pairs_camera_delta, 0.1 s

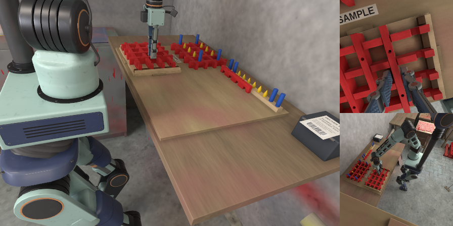R -77 -266 923, -9 80 59, 36 58 -73, 22. Base. Camera 1273, 10 -80 -59

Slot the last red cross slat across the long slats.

position x=+12 y=-24 z=-18 rotation rx=-0.2 ry=+2.1 rz=+1.5
